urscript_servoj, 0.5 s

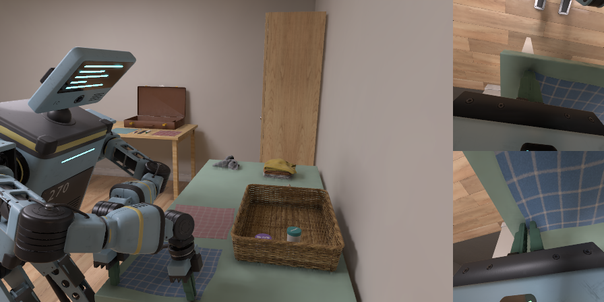R joints 108 32 -100 86 -103 70 -119, 585 -176 15, 17 0 -99, 5 100 1, 7. L joints 94 -13 -91 83 69 -91 92, 350 -163 13, 0 -1 -100, 6 100 0, 0. Torso joints 424. Base. Camera 816 -916 622, -18 95 -25, 98 19 1
servoj([1.8860, 0.5557, -1.7495, 1.4943, -1.8037, 1.2266, -2.0846]) # right
rq_move(238) # right
servoj([1.6433, -0.2330, -1.5883, 1.4460, 1.2103, -1.5883, 1.6134]) # left
rq_move(255) # left
set_torso([0.424])
set_base([0.000, 0.000, 0.0000])

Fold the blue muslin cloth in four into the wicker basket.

servoj([1.8904, 0.5548, -1.7505, 1.4964, -1.8035, 1.2350, -2.0825]) # right
rq_move(237) # right
servoj([1.6519, -0.2228, -1.5680, 1.4634, 1.2227, -1.5998, 1.6137]) # left
rq_move(232) # left
set_base([0.000, 0.000, -0.0001])
